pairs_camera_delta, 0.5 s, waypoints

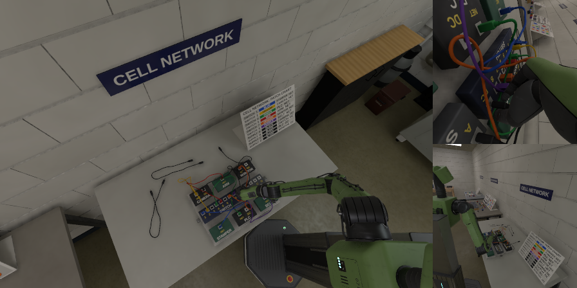R 137 268 1198, -37 -16 91, -85 45 -27, 8, tips 15 30 124, 15 63 126, 6 44 74, -10 40 66. Base. Camera 2116, 2 -42 -91

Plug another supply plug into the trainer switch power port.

position x=+1 y=+0 z=+0 rotation rx=+0.6 ry=+0.9 rz=-0.4 grip=-6 thumb thumb_x=+0 thumb_y=+3 thumb_z=+1 index index_x=+1 index_y=-6 index_z=+0 middle middle_x=+0 middle_y=+0 middle_z=+0 ring ring_x=+0 ring_y=+0 ring_z=+0 | base forward=+0 left=+0 turn_left=+0.0
